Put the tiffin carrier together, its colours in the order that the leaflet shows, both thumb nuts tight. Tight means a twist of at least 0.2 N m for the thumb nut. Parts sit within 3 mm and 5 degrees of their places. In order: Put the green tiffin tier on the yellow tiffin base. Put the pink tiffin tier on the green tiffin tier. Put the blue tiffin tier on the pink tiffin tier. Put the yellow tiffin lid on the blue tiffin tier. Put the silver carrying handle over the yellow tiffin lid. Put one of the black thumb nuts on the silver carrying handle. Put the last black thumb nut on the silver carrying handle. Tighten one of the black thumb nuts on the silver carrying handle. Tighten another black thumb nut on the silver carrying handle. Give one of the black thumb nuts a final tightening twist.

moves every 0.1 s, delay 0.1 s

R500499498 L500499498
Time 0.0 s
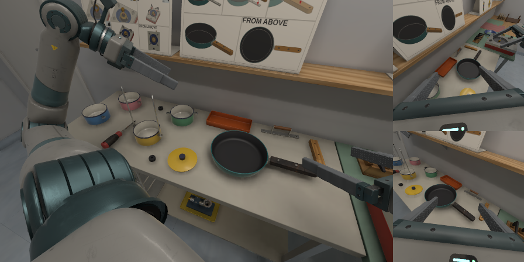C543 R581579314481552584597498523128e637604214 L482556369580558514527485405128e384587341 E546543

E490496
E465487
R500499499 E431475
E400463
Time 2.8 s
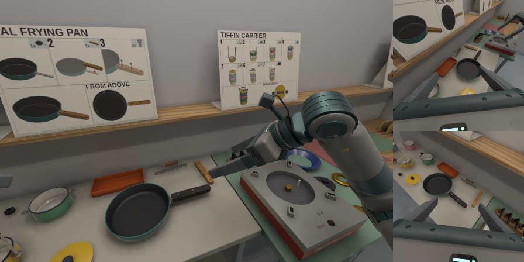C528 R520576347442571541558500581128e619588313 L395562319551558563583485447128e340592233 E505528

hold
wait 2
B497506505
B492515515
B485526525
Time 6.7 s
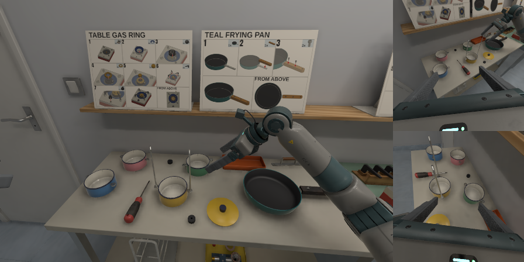C528 R518600380442575532548500588128e611597314 L395562319551558563583485447128e340592233 E505528

R495538552503504504500
R492537548504504504500
R488531536
R487524524502503502500
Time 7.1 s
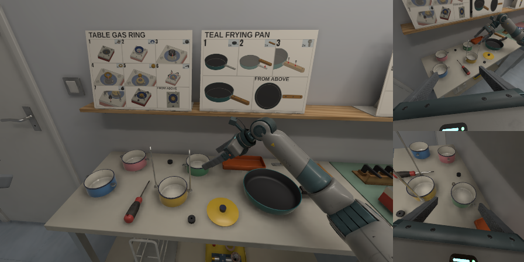C528 R516614399440572534551501586128e604602316 L395562319551558563583485447128e340592233 E505528

R490513511
R496505504
hold
hold
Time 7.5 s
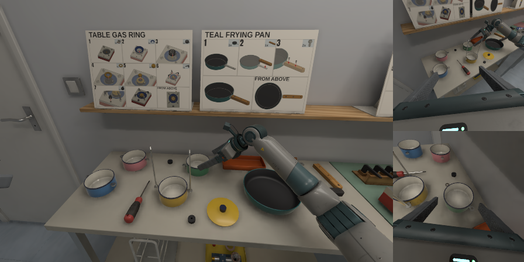C528 R512621405440571537553500585128e599605316 L395562319551558563583485447128e340592233 E505528

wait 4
R501498499
hold
hold
R493507504500497500500
R486516508501495500500
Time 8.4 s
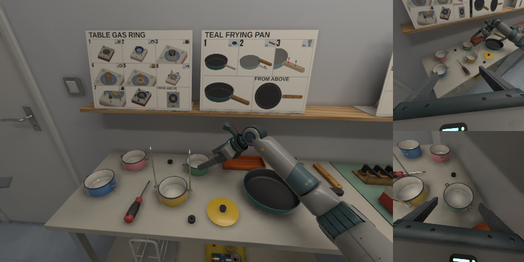C528 R513620405440571537553500585128e599605316 L395562319551558563583485447128e340592233 E505528

R479523511500494500500
R478524512500495500500
R479523511
R481521509501498500500e475507504
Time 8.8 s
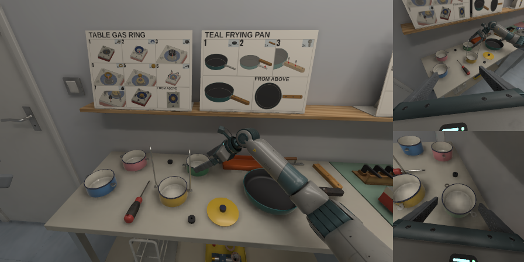C528 R506627409438571533547500588128e592606318 L395562319551558563583485447128e340592233 E505528

R485518507
R488513506
R493508503
hold
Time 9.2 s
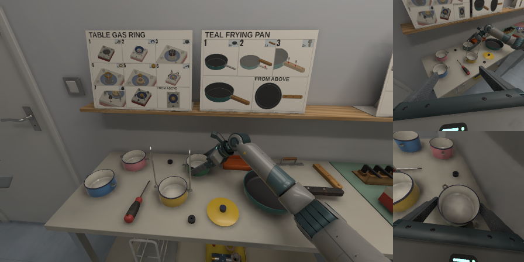C528 R500634412437571532545500589128e585608320 L395562319551558563583485447128e340592233 E505528

hold
hold
R501498499500500500460
R501498499500500500460
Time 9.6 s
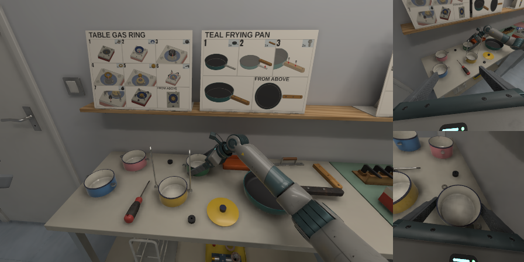C528 R499636413437571532546500589128e584608320 L395562319551558563583485447128e340592233 E505528

R501498499500500501460
R500499499500500501490
R501496499500501500490
R504486497500503500490
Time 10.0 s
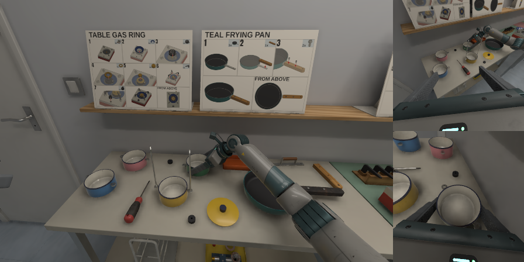C528 R499635413437571532546500589115e584608320 L395562319551558563583485447128e340592233 E505528

R508472495500505500500
R514462491500511501500
R517459487500517500500
R518458485500521500500
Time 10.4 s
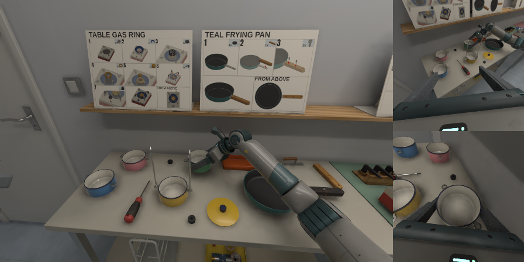C528 R502626411440571538554500584115e588606319 L395562319551558563583485447128e340592233 E505528

R516457484500522500500
R513454483500522501500e506493502
R508452481500521501500e498490506
R501448479500521500500e489484511
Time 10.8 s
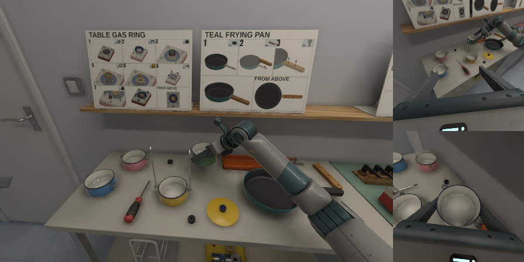C528 R508611405453570553574500567115e594604318 L395562319551558563583485447128e340592233 E505528

R493445479500520500500
R480445479500516500500
R470449480500512500500
R459454480
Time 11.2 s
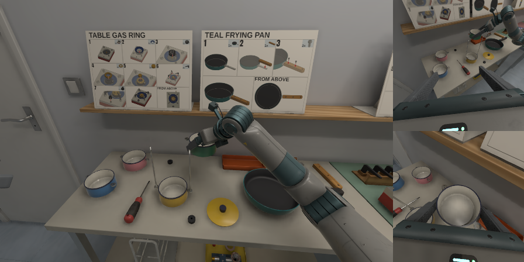C528 R503591398466570563588500547115e586595325 L395562319551558563583485447128e340592233 E505528

R453458480e464459520
R451461477500498500500e467459517
R453462473500496500500e468460514
R458465465500493500500e479463510
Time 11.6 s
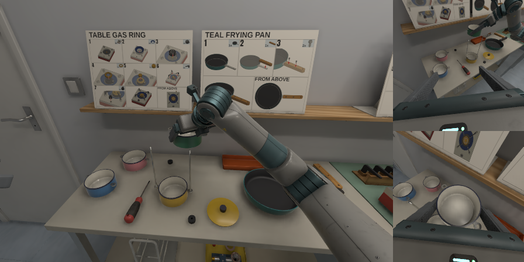C528 R486577390467570563589500546115e573581331 L395562319551558563583485447128e341592233 E505528

R465468459500490500500e486467507
R477477456500489500500e495478504
R487489458499489500500e498495501
R495503471499492500500
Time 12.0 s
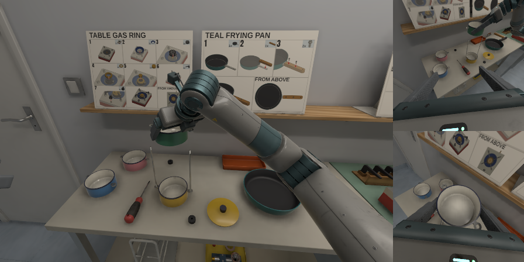C528 R476569376460570559583500556115e570573333 L395562319551558563583485447128e341592233 E505528

R499512485
R501513495
R501508498
hold
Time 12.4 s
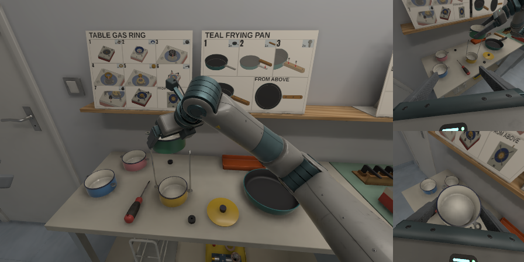C528 R475573372458571557580500560115e571576333 L395562319551558563583485447128e341592233 E505528

hold
hold
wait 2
R501509500501500501500
R501520500
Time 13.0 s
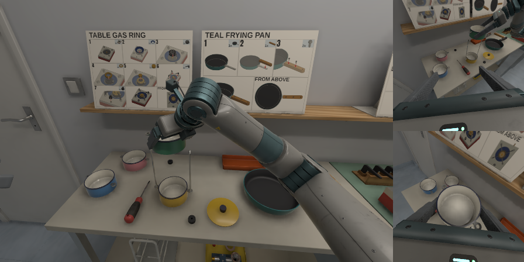C528 R475573372458571557580500560115e571576332 L395562319551558563583485447128e341592233 E505528

R501529500
R501527500
R502523499
R501517499
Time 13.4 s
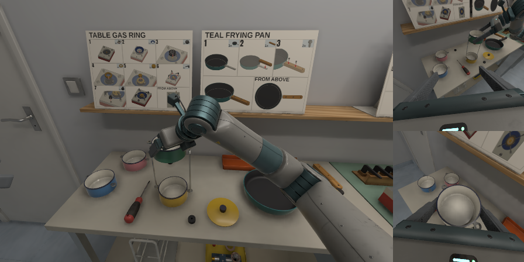C528 R475583373458570557580500559115e573583331 L395562319551558563583485447128e341592233 E505528

R501516499
R501517499
R501526499
R501535499
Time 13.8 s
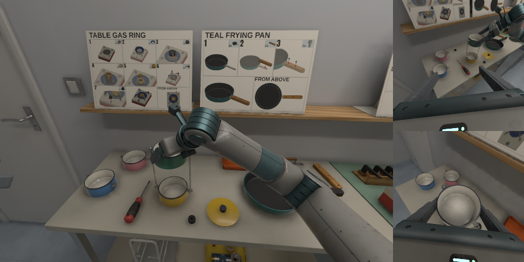C528 R475590373458570557580500560115e575588330 L395562319551558563583485447128e341592233 E505528

R501544498
R501549499
R501550499
R501548499
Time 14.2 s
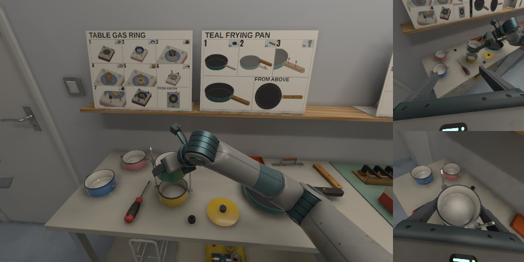C528 R475608373458570557580500560115e578601325 L395562319551558563583485447128e341592233 E505528

R501541498
R501533499
R500524499
R501516499
